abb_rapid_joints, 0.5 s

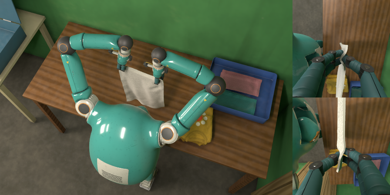R joints 142 63 -74 113 -45 98 -94, 298 -85 431, 1 0 -100, 100 1 1, 0, tips 0 -6 145, 12 5 147, -12 4 147. L joints 155 63 -90 110 -41 104 78, 299 125 454, 0 18 -98, 100 1 1, 0, tips 0 8 146, 12 -3 147, -12 -4 147. Torso joints 453. Base. Camera -453 -337 1775, 42 19 -89, 35 -94 -3
T_ROB_R: MoveAbsJ [142.0,62.7,-73.8,113.1,-44.9,98.3,-93.7], vmax, fine, tool0;
T_ROB_R: g_MoveTo 0.0;
T_ROB_R: Set_thumb [0.0,-6.0,145.4];
T_ROB_R: Set_index [11.5,4.5,146.8];
T_ROB_R: Set_middle [-11.5,4.0,147.4];
T_ROB_L: MoveAbsJ [155.5,63.4,-89.6,109.6,-41.2,104.3,78.0], vmax, fine, tool0;
T_ROB_L: g_MoveTo 0.0;
T_ROB_L: Set_thumb [0.0,7.7,145.8];
T_ROB_L: Set_index [11.5,-2.6,146.7];
T_ROB_L: Set_middle [-11.5,-3.6,147.2];
Set_torso [453.0];
Set_base [0.0,0.0,0.0];

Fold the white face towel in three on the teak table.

T_ROB_R: MoveAbsJ [137.4,62.8,-74.9,118.2,-49.2,93.9,-92.5], vmax, fine, tool0;
T_ROB_R: g_MoveTo 0.5;
T_ROB_R: Set_thumb [0.0,18.4,130.8];
T_ROB_R: Set_index [11.5,-14.4,135.9];
T_ROB_R: Set_middle [-11.5,-16.3,136.0];
T_ROB_L: MoveAbsJ [152.5,63.7,-92.0,114.7,-44.3,98.6,78.8], vmax, fine, tool0;
T_ROB_L: Set_thumb [0.0,-18.0,130.8];
T_ROB_L: Set_index [11.5,17.1,135.9];
T_ROB_L: Set_middle [-11.5,17.0,135.8];
Set_base [-0.1,0.1,0.0];
